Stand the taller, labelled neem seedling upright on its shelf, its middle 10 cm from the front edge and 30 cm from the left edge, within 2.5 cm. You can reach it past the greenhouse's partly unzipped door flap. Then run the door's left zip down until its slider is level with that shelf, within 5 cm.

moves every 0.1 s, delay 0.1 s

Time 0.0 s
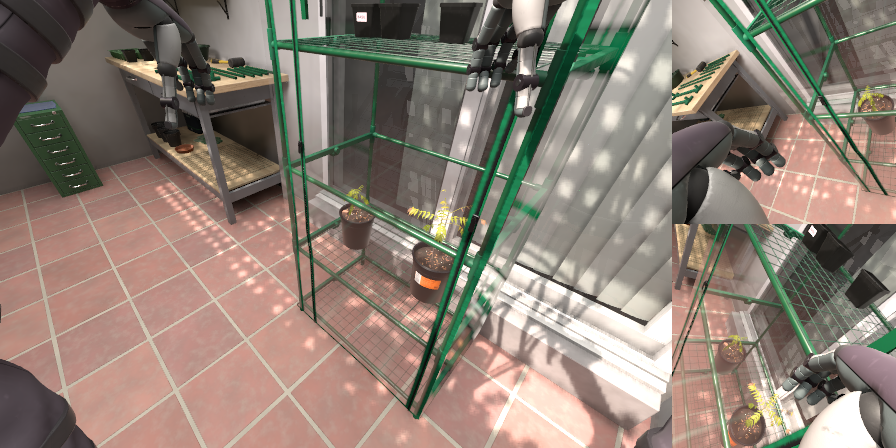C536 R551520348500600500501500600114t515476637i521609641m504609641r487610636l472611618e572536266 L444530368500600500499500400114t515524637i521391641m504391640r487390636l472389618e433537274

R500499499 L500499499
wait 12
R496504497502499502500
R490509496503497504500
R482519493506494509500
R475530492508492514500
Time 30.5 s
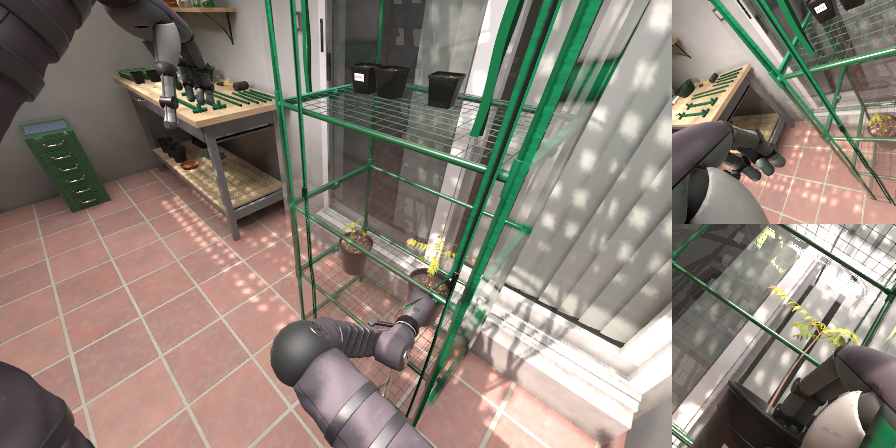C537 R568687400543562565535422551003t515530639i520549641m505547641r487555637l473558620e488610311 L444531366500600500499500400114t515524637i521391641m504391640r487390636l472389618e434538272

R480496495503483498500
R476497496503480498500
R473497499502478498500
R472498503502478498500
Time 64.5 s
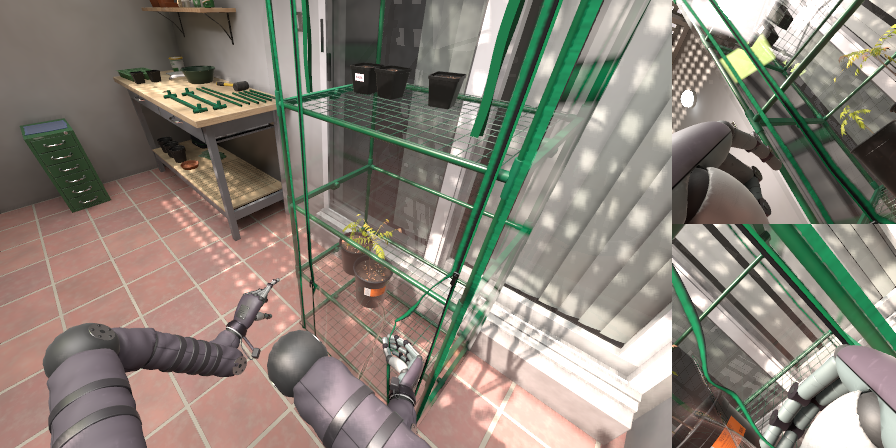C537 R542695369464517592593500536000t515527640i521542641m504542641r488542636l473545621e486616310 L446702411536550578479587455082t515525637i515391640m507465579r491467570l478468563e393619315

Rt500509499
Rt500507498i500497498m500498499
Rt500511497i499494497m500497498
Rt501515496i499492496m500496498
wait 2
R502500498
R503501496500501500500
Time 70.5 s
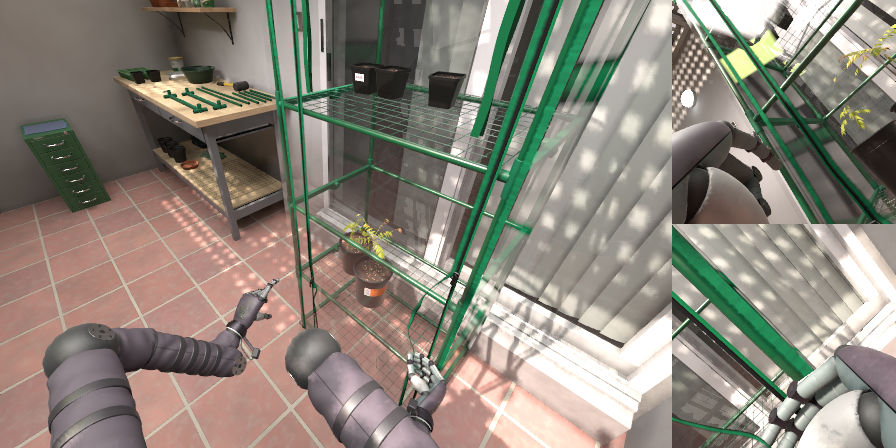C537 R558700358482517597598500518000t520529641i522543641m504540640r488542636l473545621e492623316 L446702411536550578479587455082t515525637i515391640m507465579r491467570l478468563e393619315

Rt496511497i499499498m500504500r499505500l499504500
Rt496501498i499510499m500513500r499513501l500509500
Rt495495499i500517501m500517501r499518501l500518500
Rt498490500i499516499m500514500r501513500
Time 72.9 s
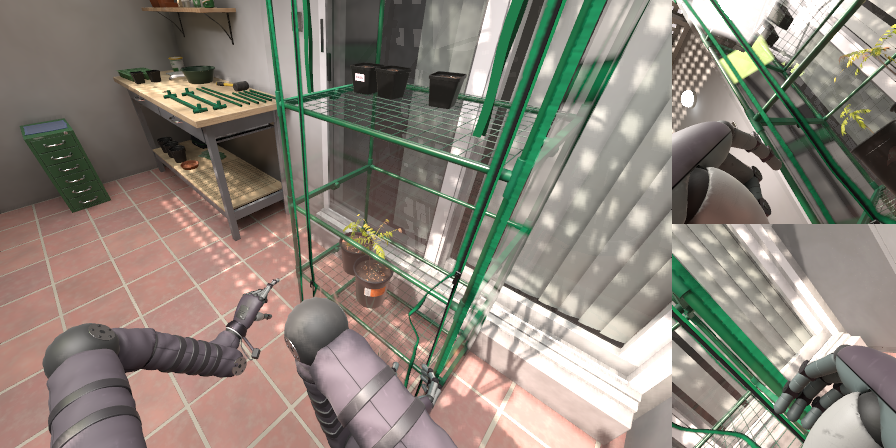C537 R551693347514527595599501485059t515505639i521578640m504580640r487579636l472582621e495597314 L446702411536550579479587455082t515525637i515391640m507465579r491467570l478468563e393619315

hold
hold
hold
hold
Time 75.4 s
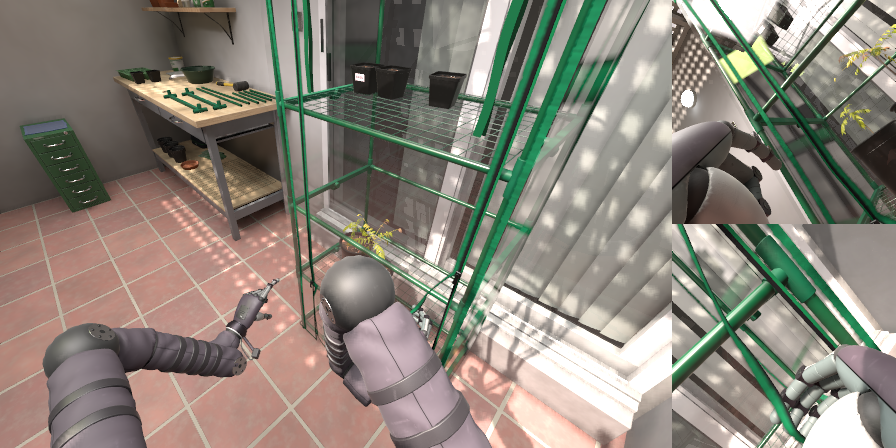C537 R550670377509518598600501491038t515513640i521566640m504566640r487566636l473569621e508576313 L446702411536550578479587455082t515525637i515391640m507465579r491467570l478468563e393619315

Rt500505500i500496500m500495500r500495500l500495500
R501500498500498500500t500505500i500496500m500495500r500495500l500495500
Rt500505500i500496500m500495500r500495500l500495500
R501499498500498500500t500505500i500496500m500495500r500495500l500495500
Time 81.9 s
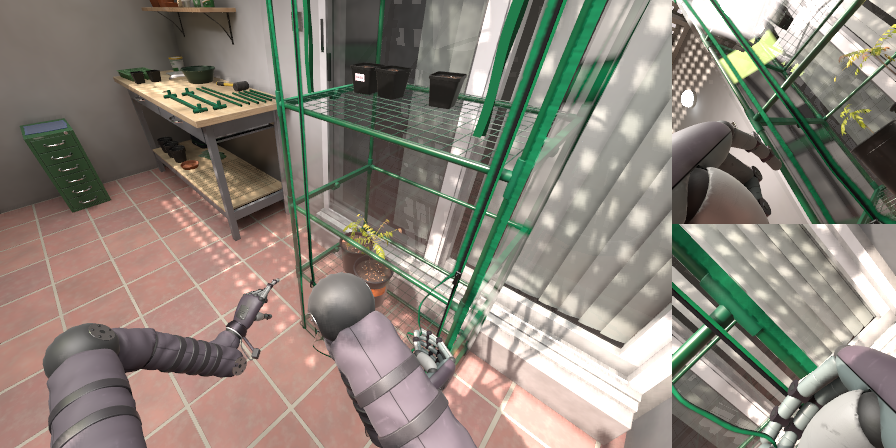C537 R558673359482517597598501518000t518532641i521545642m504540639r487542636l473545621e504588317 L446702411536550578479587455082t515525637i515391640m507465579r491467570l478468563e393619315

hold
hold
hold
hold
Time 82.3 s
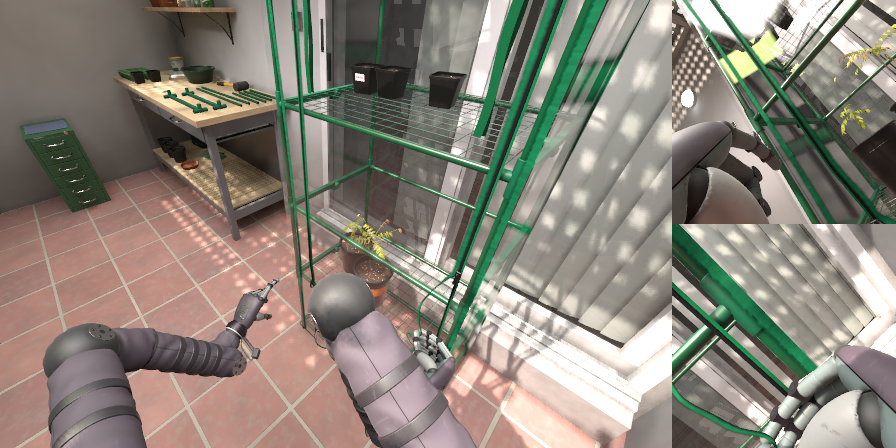C537 R558673359482517597598501518000t518532641i521545642m504540639r487542636l473545621e504588317 L446702411536550578479587455082t515525637i515391640m507465579r491467570l478468563e393619315

hold
hold
hold
hold
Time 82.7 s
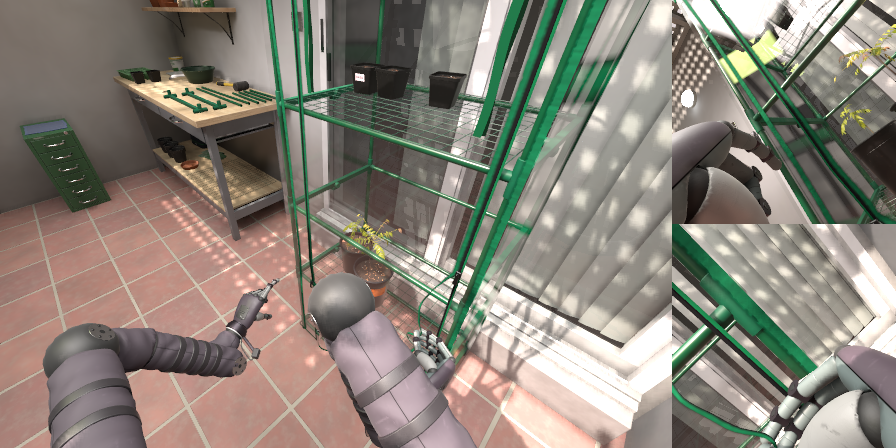C537 R558673359482517597598501518000t518532641i521545642m504540639r487542636l473545621e504588317 L446702411536550578479587455082t515525637i515391640m507465579r491467570l478468563e393619315

hold
hold
hold
hold
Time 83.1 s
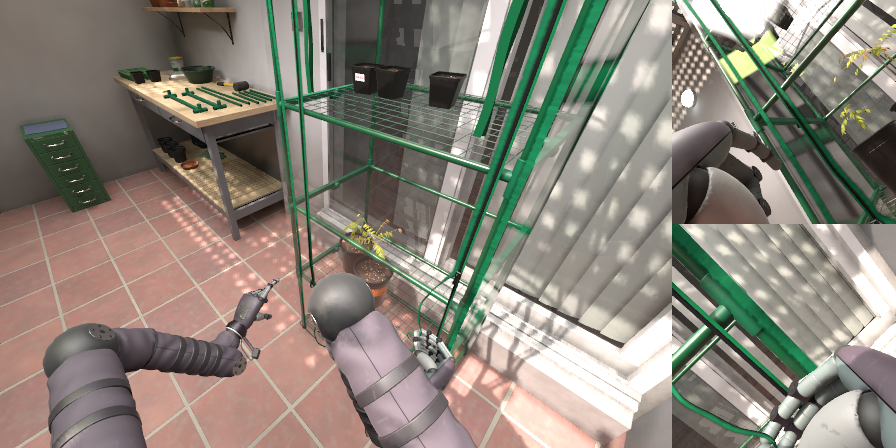C537 R558673359482517597598501518000t518532641i521545642m504540639r487542636l473545621e504588317 L446702411536550578479587455082t515525637i515391640m507465579r491467570l478468563e393619315

hold
hold
hold
hold
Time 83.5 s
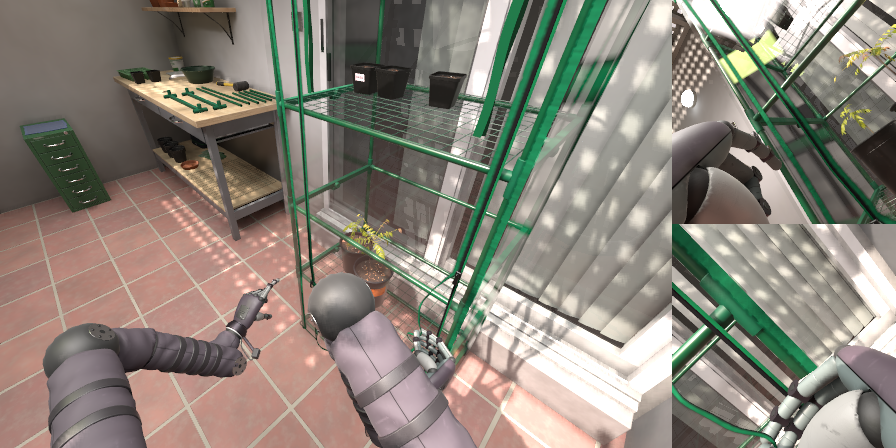C537 R558673359482517597598501518000t518532641i521545642m504540639r487542636l473545621e504588317 L446702411536550578479587455082t515525637i515391640m507465579r491467570l478468563e393619315

hold
hold
hold
hold
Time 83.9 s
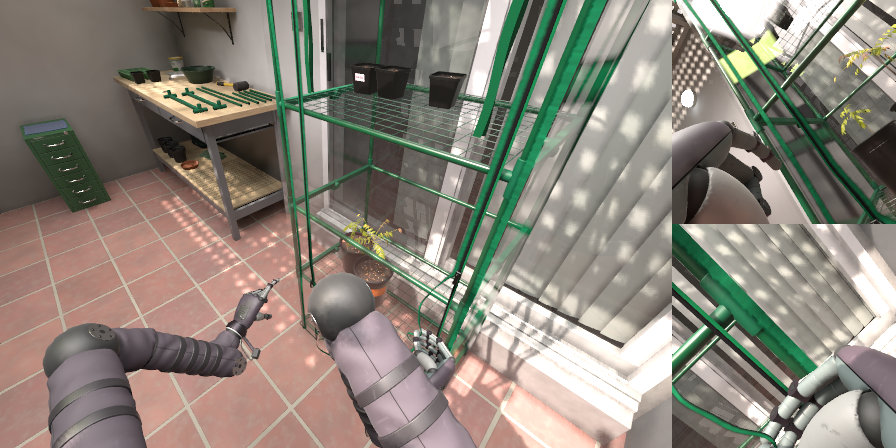C537 R558673359482517597598501518000t518532641i521545642m504540639r487542636l473545621e504588317 L446702411536550578479587455082t515525637i515391640m507465579r491467570l478468563e393619315

hold
hold
hold
hold
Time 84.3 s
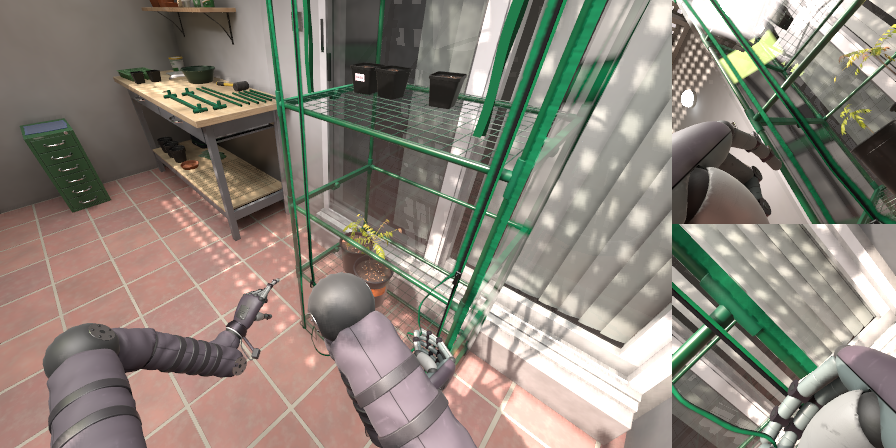C537 R558673359482517597598501518000t518532641i521545642m504540639r487542636l473545621e504588317 L446702411536550578479587455082t515525637i515391640m507465579r491467570l478468563e393619315

hold
hold
hold
hold
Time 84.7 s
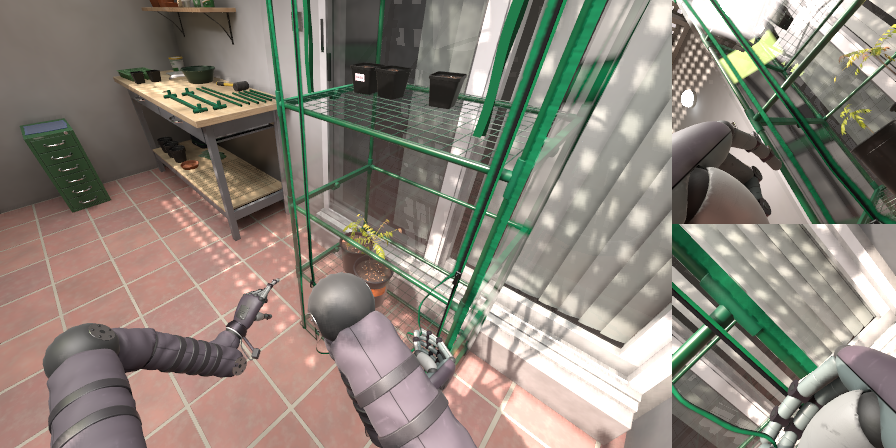C537 R558673359482517597598501518000t518532641i521545642m504540639r487542636l473545621e504588317 L446702411536550578479587455082t515525637i515391640m507465579r491467570l478468563e393619315

hold
hold
hold
hold
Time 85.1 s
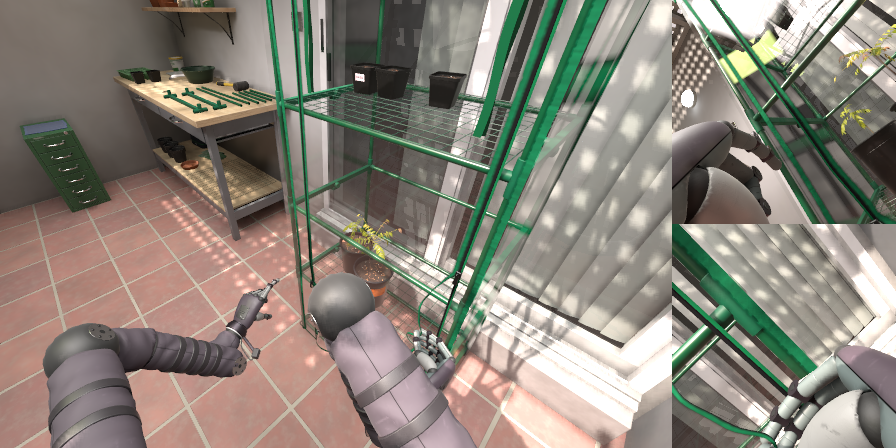C537 R558673359482517597598501518000t518532641i521545642m504540639r487542636l473545621e504588317 L446702411536550578479587455082t515525637i515391640m507465579r491467570l478468563e393619315

hold
hold
hold
hold
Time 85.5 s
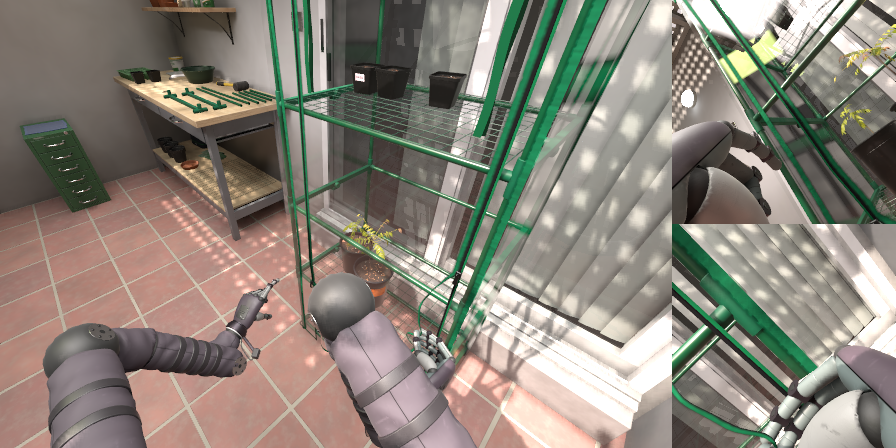C537 R558673359482517597598501518000t518532641i521545642m504540639r487542636l473545621e504588317 L446702411536550578479587455082t515525637i515391640m507465579r491467570l478468563e393619315

hold
R501499499500500500500
hold
hold
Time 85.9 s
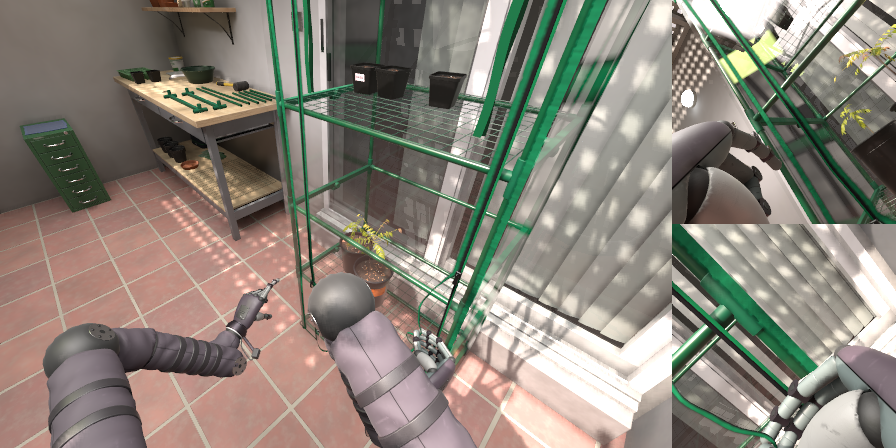C537 R557673359482517597598501518000t518532641i521545642m504540639r487542636l473545621e504588317 L446702411536550578479587455082t515525637i515391640m507465579r491467570l478468563e393619315

R502500498
hold
Rt498514496r500501500
Rt497508497i499499498m500505501r500506500l500505500
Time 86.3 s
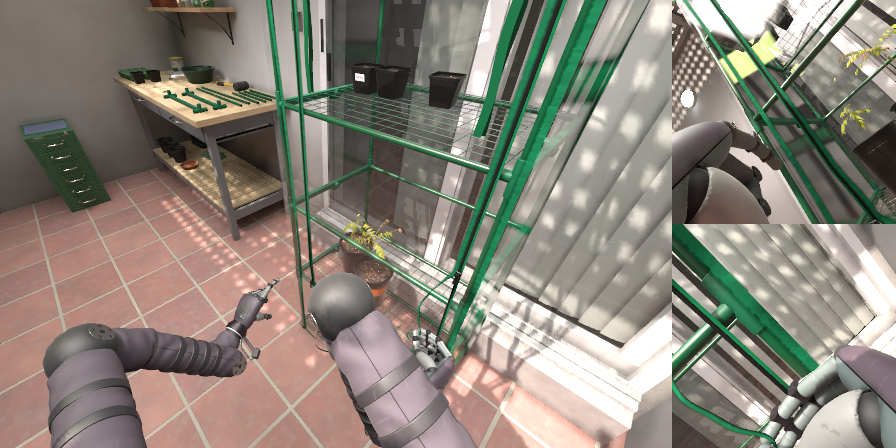C537 R557673359482517597598501518000t518532641i521545642m504540639r487542636l473545621e503588317 L446702411536550578479587455082t515525637i515391640m507465579r491467570l478468563e393619315

Rt497497499i500509499m499514502r500513500l500512500
Rt497491499i500515499m500513500r499518501l500515500
Rt498489499i500514499m500514500r500513500l500510500
Rt499492500i500508500m500509500r500507500l500508500
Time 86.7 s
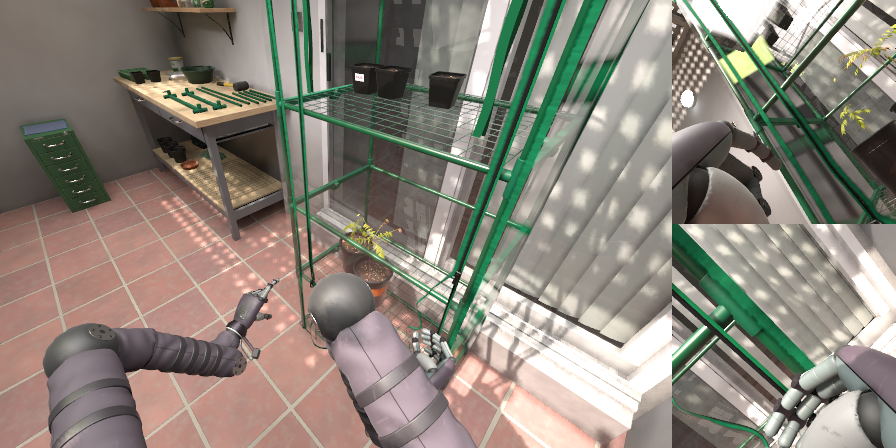C537 R558673359482517597598501518013t515527640i521557641m504553640r487558636l472558621e503588317 L446702411536550578479587455082t515525637i515391640m507465579r491467570l478468563e393619315

Rt500497500m500509501
Rm500509502
Rm500509502
Rm500510503
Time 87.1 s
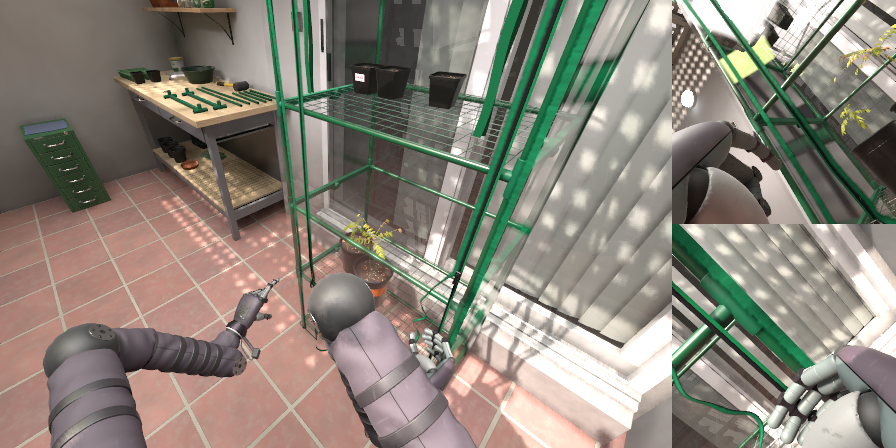C537 R557673359482517597598501518022t515522639i521562641m504556638r487562636l472564621e503588317 L446702411536550579479587455082t515525637i515391640m507465579r491467570l478468563e393619315

R502499500m499511504
R503499498500501500500m499512504
R503499495500502500500t500493500i500507500m499520503r500508500l500507500
R501499491500503499500t500492500i500508500m500522503r500509500l500509500
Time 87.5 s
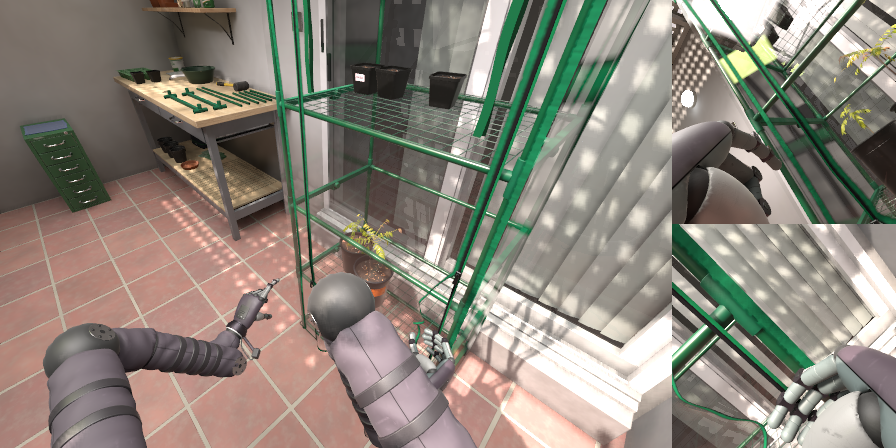C537 R557673358483517597599501517023t515522639i521562641m504558639r487562636l472564621e503588317 L446702411536550578479587455082t515525637i515391640m507465579r491467570l478468563e393619315

R499499488500505499500m500523502
R495497485500507500500m500520502
R490496484499510500500t500494500i500505500m500517500r500505500l500505500
R482494481498512500500t500483500i500517500m501523498r501514500l500515500
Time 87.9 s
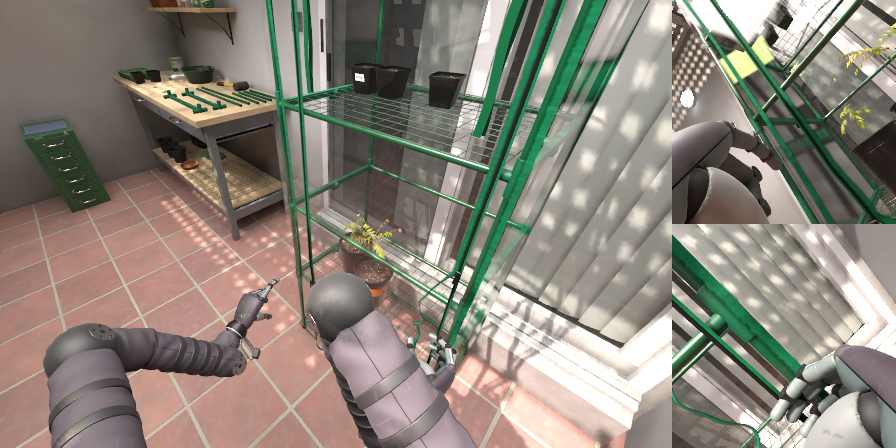C537 R557673354489517598599501511046t515514639i521570641m504582641r487571636l472573621e503587316 L446702411536550578479586455082t515525637i515391640m507465579r491467570l478468563e393619315

R475492481497515500500t500473500i500528500r501524500l500527500
R467489482495517501500t501472499i500531499m500519499r500533500l500531498
R461488483493520502500t501479498i500522500m500510501r500523500
R456486483492521502500t500489498i500512500r500514499
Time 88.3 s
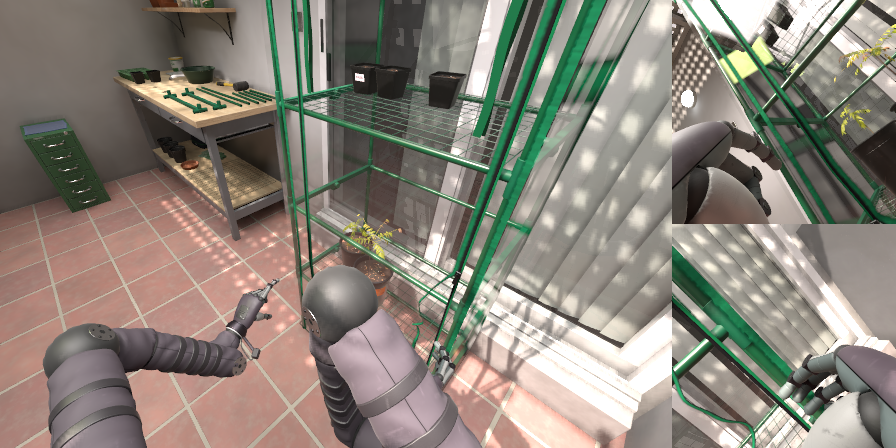C537 R549670348506521598600500494106t515484639i521602641m504607640r488602637l472607620e503578310 L446702411536550579479587455082t515525637i515391640m507465579r491467570l478468563e393619315

R454486484492521502500t500495498l500502499
R457487485492519502500
R463488487493517502500
R472491490494513502500
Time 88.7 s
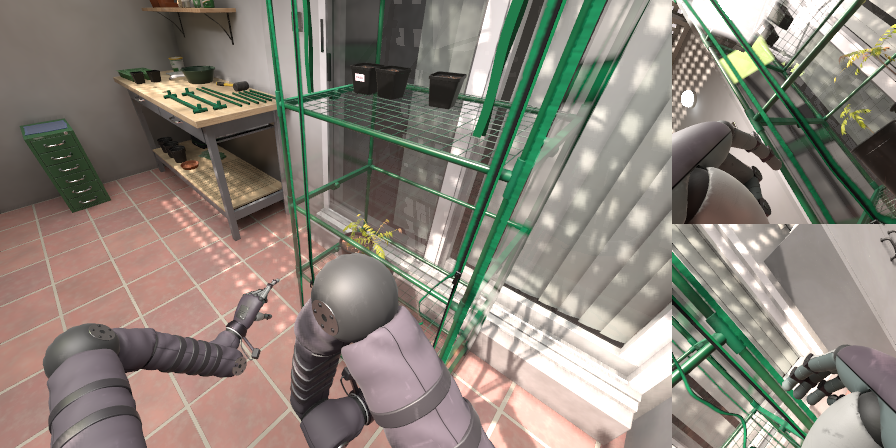C537 R537667343528530591596501471114t516476637i521610641m504609641r488610636l472611618e507566303 L446702411536550579479587455082t515525637i515391640m507465579r491467570l478468563e393619315

R480493494496509501500
R489496496498505501500
hold
hold
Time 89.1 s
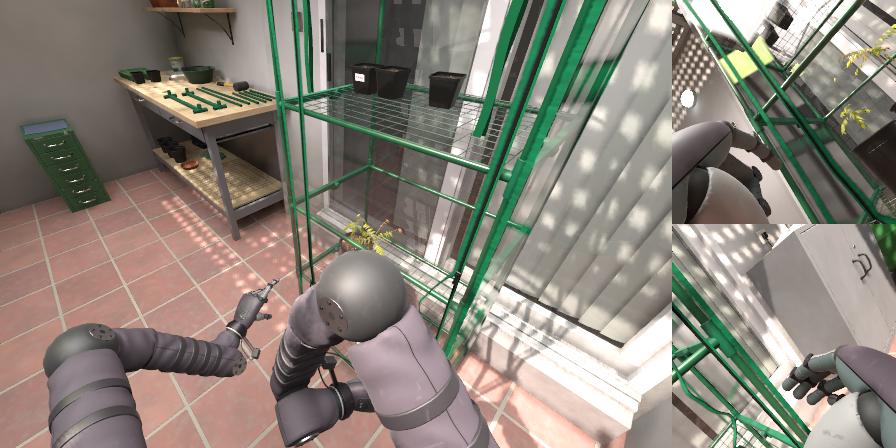C537 R531665341536535586592500461114t516476637i521610641m504609641r488610636l472611618e509563302 L446702411536550578479587455082t515525637i515391640m507465579r491467570l478468563e393619315

Rt501499501
Rt501499500
Rt499500500
hold
